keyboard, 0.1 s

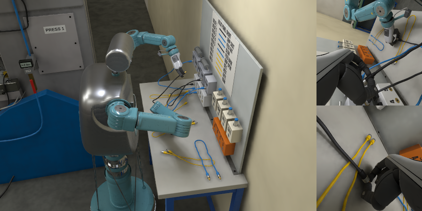R 83 1248 1331, 6 97 -25, 97 0 23, 0, tips 18 37 105, 20 54 106, 7 44 70. L 127 988 1583, 43 90 6, -14 0 99, 2, tips 18 -34 107, 19 -57 108, 7 -45 63. Base. Camera 1245, -1 61 79, 100 2 0

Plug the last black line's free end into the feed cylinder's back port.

R> d2 s10 thumb 0 -2 1 index 0 2 1 middle 0 0 -2 L> x2
